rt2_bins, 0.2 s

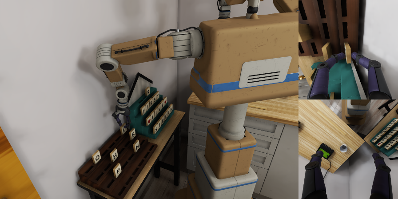R 397 -101 1304, 0 0 -100, 0 100 0, 126, tips 0 -74 146, 0 74 147. L 246 547 925, 8 11 -99, 61 78 14, 16, tips 0 16 146, 0 -16 146. Base. Camera -705 515 1646, 85 -12 -51, -18 -98 -6

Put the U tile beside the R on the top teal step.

0 128 128 128 128 128 128 0 128 128 128 128 128 128 128 128 127 128 128 128 239 128 125 128 128 130 128 128 128 128
